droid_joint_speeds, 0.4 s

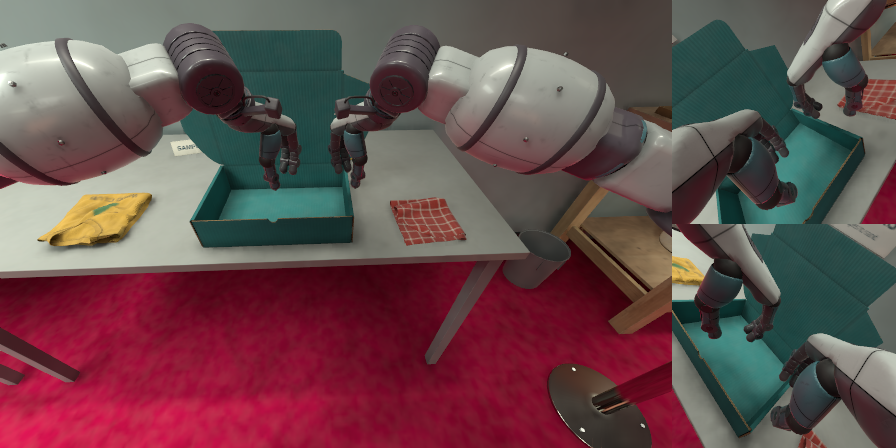R joints 115 44 -71 112 62 -78 46, 759 -81 180, 0 0 -100, 94 35 0, 45, tips 21 26 153, 30 91 154, 5 91 155. L joints 119 44 -76 111 66 -73 43, 760 65 184, 0 0 -100, -91 42 0, 45, tips 21 -26 154, 30 -91 155, 6 -91 155. Torso joints 333. Base. Head -5 42. Camera 248 -8 490, 74 -7 -67, -9 -100 0

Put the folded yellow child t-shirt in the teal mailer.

[0.00, 0.00, 0.00, 0.00, 0.00, 0.00, 0.00, 0.63, 0.000, 0.000, 0.000, 0.000, 0.000, 0.000, 0.000, 0.000, 0.000, 0.00, 0.00, 0.00, 0.00, 0.00, 0.00, 0.00, 0.62, 0.000, 0.000, 0.000, 0.000, 0.000, 0.000, 0.000, 0.000, 0.000, 0.000, 0.000, 0.150, 0.000, 0.00, 0.00]
